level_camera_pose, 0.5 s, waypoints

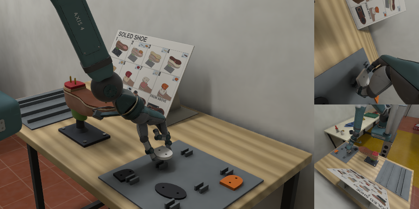R 11 474 846, 31 91 -28, 66 0 75, 28, tips 15 17 124, 15 76 125, 6 45 63. Base. Camera 1306, 0 37 93, 100 0 0
R503618462531591472566500575028t500500500i500500500m500500500 B500500500

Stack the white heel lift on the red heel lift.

R500612463492599487589513544013t501517497i501484497
